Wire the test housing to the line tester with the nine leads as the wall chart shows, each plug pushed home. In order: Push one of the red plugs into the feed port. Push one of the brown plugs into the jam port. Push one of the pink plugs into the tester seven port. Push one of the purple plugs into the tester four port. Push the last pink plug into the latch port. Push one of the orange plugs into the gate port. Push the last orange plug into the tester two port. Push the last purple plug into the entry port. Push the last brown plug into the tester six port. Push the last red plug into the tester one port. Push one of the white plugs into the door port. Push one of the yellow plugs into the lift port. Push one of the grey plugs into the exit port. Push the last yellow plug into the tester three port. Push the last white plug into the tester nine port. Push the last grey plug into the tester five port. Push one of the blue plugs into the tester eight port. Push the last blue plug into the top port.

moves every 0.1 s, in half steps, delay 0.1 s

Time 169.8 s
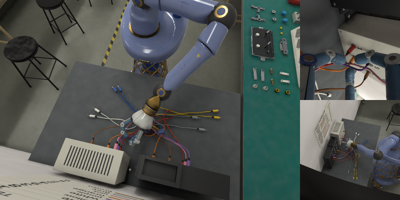C566 R483679285447555435440422483020t500483633i515509633m483510633e564605375

R533436525500504500500t500502498i495497497m504497497
R524436527497508500500t500501500i499500500m502499500
R510446527493516498500t500502499i496498498m504498498
R494460526488526494500t500500501i502501501m500500501
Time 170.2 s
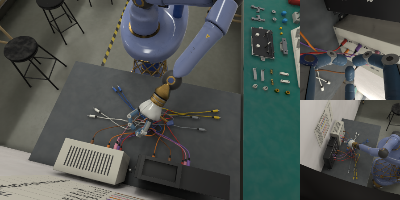C566 R489666290445554437439422486014t500485632i512507632m487508632e566591384

R478476528485538489500
R462488530482546486500
R452500530479552485500t500499500
R445508530480558483500e485500469
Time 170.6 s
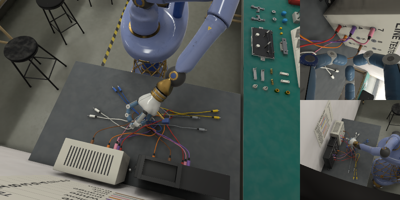C566 R483662297433553448432428514014t500485633i513508632m487507632e566587388

R442514532481560481500e474494457
R439516532482560479500e466488453
R441516531483560477500e456484450
R441516531485560476500e446478446
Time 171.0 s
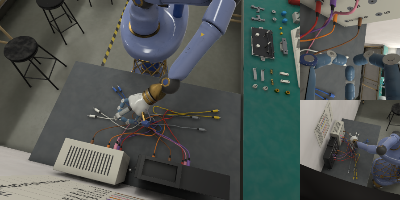C566 R470665305423558472438443554015t500484633i513508632m487507632e561586380

R439518532485560476500
R439516532487560475500
R439516532487560472500
R438516530487558472500
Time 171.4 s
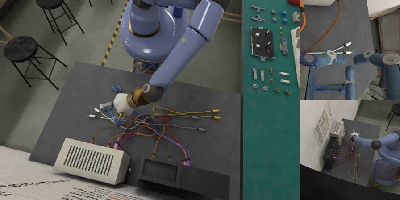C566 R456670314430572502464463586015t500484633i514508632m487507632e544581365

R441522531491556474500
R446528527492552476500
R458538521493540480500
R470550517495528486500
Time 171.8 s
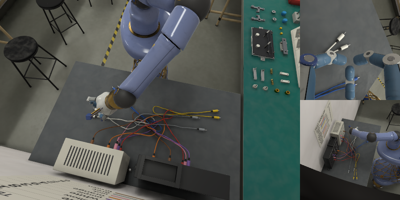C566 R446675320446582519490472595015t500484633i514508632m487507632e530580357

R485564511497514492500
R495574504
R500566500
R500552500
